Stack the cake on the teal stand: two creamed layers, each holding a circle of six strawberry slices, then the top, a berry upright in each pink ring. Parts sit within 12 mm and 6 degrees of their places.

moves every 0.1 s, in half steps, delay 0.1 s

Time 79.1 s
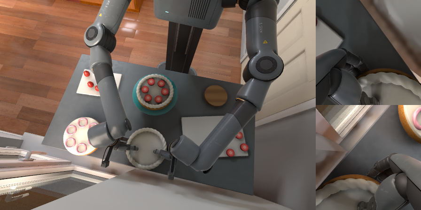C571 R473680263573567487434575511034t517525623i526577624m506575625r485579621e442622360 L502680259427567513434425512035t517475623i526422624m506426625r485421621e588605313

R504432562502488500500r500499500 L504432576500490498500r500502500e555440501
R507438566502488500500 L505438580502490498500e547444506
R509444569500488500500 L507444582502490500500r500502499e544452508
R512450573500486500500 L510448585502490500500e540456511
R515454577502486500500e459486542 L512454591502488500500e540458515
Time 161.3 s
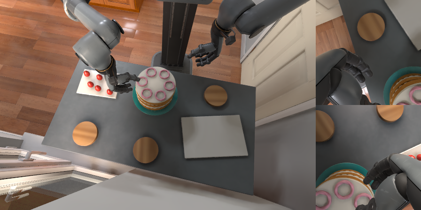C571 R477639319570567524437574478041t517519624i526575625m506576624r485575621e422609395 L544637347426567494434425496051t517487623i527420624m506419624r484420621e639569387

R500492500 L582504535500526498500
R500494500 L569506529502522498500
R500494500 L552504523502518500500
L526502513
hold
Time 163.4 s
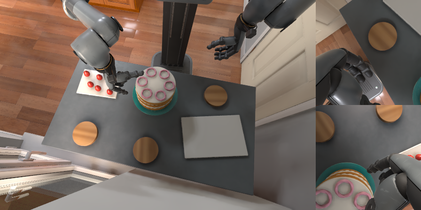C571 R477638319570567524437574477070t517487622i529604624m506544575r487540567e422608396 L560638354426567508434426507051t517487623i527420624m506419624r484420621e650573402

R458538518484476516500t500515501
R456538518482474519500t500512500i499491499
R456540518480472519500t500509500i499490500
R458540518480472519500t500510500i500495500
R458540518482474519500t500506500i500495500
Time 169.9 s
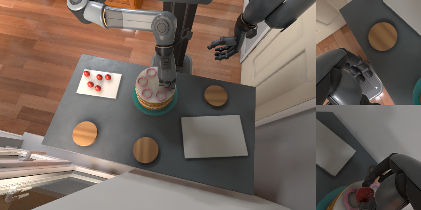C571 R513649324500600500506500400015t516524623i525565625m506545565r487542558e431617389 L560638354426567508434426507051t517487623i527420624m506419624r484420621e650573402

hold
hold
R502508502
R503518504
R503518504
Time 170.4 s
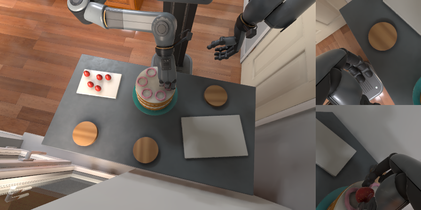C571 R513650324500600500506500400015t516524623i525565625m506545565r487542558e430618389 L560638354426567508434426507051t517487623i527420624m506419624r484420621e650573402

R500514502
hold
R500502500
hold
hold
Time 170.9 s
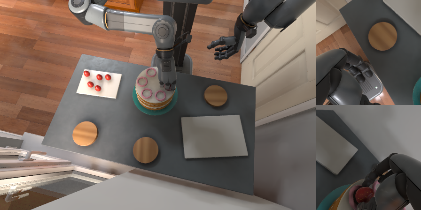C571 R513653324500600500506500400015t516524623i525565625m506545565r487542558e430618390 L560638354426567508434426507051t517487623i527420624m506419624r484420621e650573402

R500506500t501504499i499497499
R500508500t500499500i500499500
R500508500i500501500
Rt500499500i500502500
Rt500499500i500503500
R500500500t500498500i500504500
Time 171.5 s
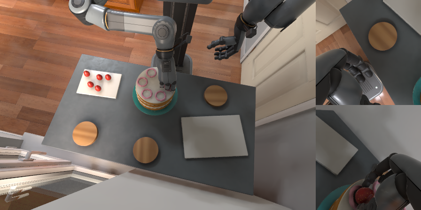C571 R513653324500600499506499400018t516521623i525565624m506545565r487542558e431619390 L560638354426567508434426507051t517487623i527420624m506419624r484420621e650573402

R500486502t501492500i501512501m500499504r500499503
R496472501t501490500i502517500m500499506r500499505
R480462503t501493500i501512500m500499507r500498506
R459462508i500504500m500500506r500499505
R429474512r500500504
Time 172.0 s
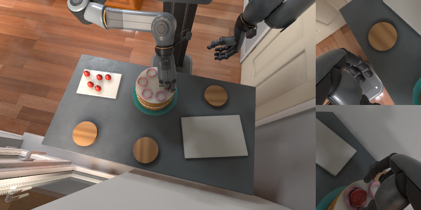C571 R511647324500600500506500400034t517512624i527581625m506544571r487540563e427616392 L560638354426567508434426507051t517487623i527420624m506419624r484420621e650573402

R405492515e439472567
R395502516m500500501
R396504518
R398508518
R397508516
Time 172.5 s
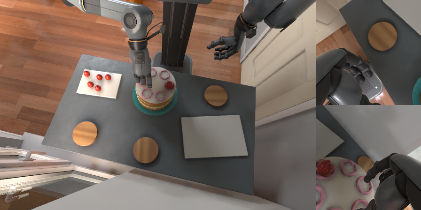C571 R485646328500600499506499400034t517512623i527580625m506544574r487541566e411608414 L560638354426567508434426507051t517487623i527420624m506419624r484420621e650573402

R397510516
R399514516
R399518516
R399522518
R399524518
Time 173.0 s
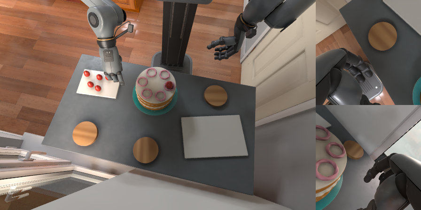C571 R457650333500600500506500400034t517512623i527580625m506544575r487541566e406592436 L560638354426567508434426507051t517487623i527420624m506419624r484420621e650573402

R401524516
R401528516
R403534515
R411548514
R425566512
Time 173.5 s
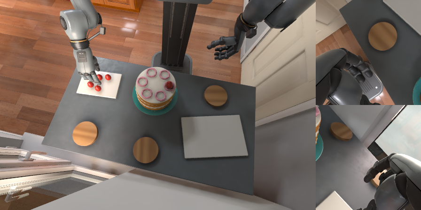C571 R430658337500600499506499400034t517512623i527580625m506544575r487541566e408581445 L560638354426567508434426507051t517487623i527420624m506419624r484420621e650573402

R451582509
R475594506
R490584503
R498566502e494542487
R502536502
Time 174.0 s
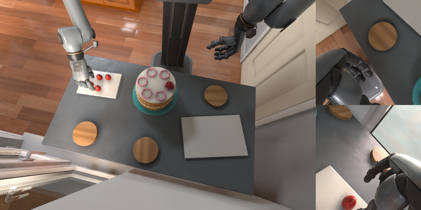C571 R420680339500600500506500400033t517512623i527580625m506544575r487541566e406593443 L560638354426567508434426507051t517487623i527420624m506419624r484420621e650572402

hold
hold
hold
R500512498t500503500i500497500
R500526498t500505500i499495500
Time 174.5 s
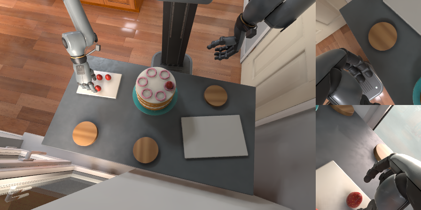C571 R421683339500600500506500400033t517512623i527580625m506544575r487541566e405595442 L560638354426567508434426507051t517487623i527420624m506419624r484420621e650572402

R500534500
R500534500t500504500i499495500
R500530502t500504500i499495500
R500522502i499495500
R502512500t500504500i499495500
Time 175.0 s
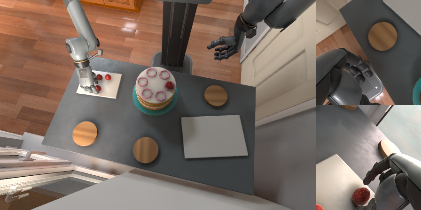C571 R421691339500600500506500400023t517518624i526572625m506544575r487541566e405601441 L560638354426567508434426507051t517487623i527420624m506419624r484420621e650572402

Rt500504500i499494500
Rt500504500i499494500
Rt500504500i499494500
Rt500501500i500498500
Rt501505499i500495498m500500499r500500499
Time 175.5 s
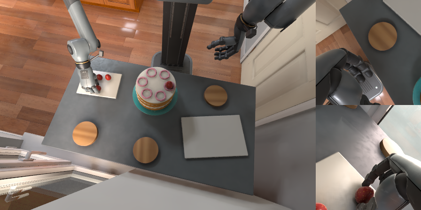C571 R421692339500600500506500400017t516522624i525566626m506544575r487541566e405602441 L560638354426567508434426507051t517487623i527420624m506419624r484420621e650572402

R498496500t501507499i500494498m500500497r500500497
R498476500t501509499i499492498
R502450500m500500497r500500497
R515426494m500500497r500500497
R533416489502500500500m500500497
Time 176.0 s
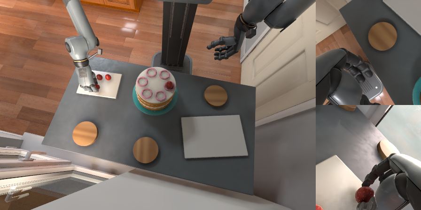C571 R421685339500600500506500400015t516523624i525565625m506544571r487541563e405595442 L560638354426567508434426507051t517487623i527420624m506419624r484420621e650572402

R552418483m500500497r500500497
R568428479
R579438475m500500497r500501498
R585442472
R585446472
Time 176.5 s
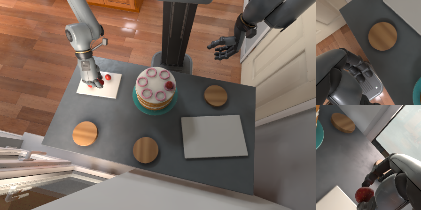C571 R438665333500600500506500400014t516523624i525564625m506544567r487541559e406593438 L560638354426567508434426507051t517487623i527420624m506419624r484420621e650572402

R585446470
R585448470
R589448472
R589452472
R589454472e524528422
